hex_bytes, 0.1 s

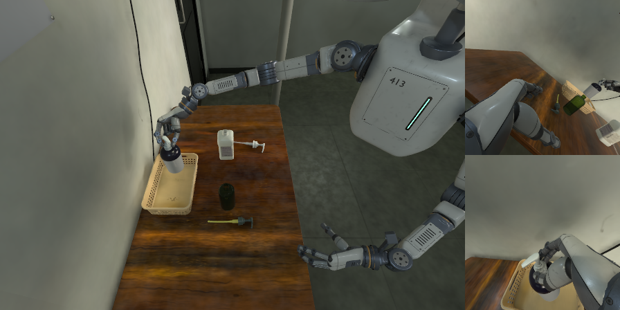R -258 605 572, -8 65 -75, -99 -1 10, 21, tips 14 27 124, 24 61 125, 6 65 125, -10 43 56, -22 42 50. L 226 724 267, -63 27 73, 76 4 64, 96, tips 15 11 123, 21 -104 125, 4 -105 125, -13 -105 121, -27 -100 104. Camera 1592, -3 76 64, 100 3 0

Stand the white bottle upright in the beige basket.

800800800800800800F06800800800800800800800800800800800800800800800800800800800800800000800800800800800800800800800800800800800800800
